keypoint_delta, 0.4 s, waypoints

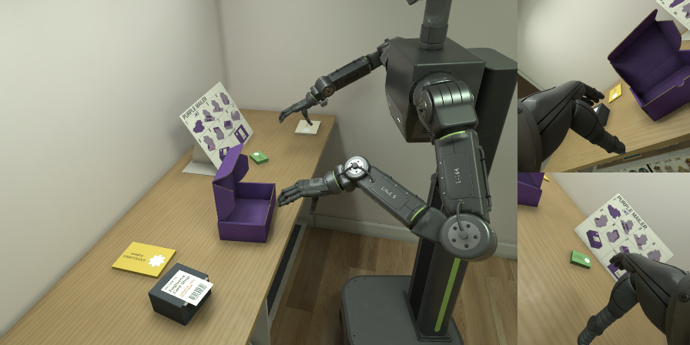R 115 694 1500, -18 98 -1, -98 -18 0, 81, tips 12 -27 93, 17 106 93, 3 107 94, -10 108 90, -25 103 72. L 63 642 847, -43 90 4, 90 43 -8, 81, tips 12 9 103, 18 -86 105, 3 -88 105, -11 -88 103, -23 -86 87. Base. Camera 1629, -4 53 85, 100 7 0

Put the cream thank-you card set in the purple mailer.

R529505611522493490521511520t500499500i500500499m500500500r500500500l500499501 L500500500500500500500500500t500500500i500499499m500500500r500500500l500500500 B500500500
